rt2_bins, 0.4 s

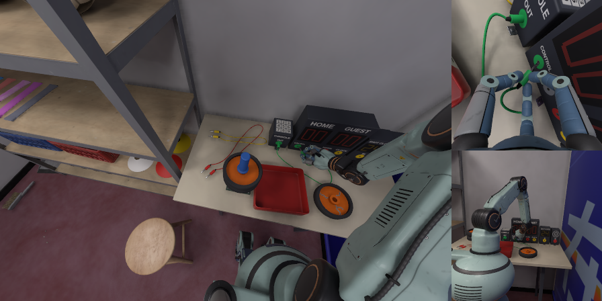R 494 -98 837, 60 42 -68, 67 -73 14, 13, tips 0 -15 146, 11 6 145, -13 9 146. Base. Camera 39 224 1506, 51 10 -86, 20 -98 0

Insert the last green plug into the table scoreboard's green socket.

0 124 136 126 136 133 96 239 128 128 128 128 128 128 128 128 128 128 128 128
